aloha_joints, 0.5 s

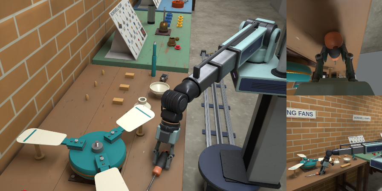R joints -56 84 113 118 7 -63 -19, 460 650 889, 11 36 -93, -96 29 0, 36. Torso joints 683. Base. Camera 449 1321 1601, 11 -83 -54, -99 -14 2
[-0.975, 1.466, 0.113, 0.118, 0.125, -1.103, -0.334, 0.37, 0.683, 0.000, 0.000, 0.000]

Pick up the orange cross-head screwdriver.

[-0.982, 1.511, 0.112, 0.117, 0.095, -1.149, -0.355, 0.27, 0.683, 0.000, 0.000, 0.000]
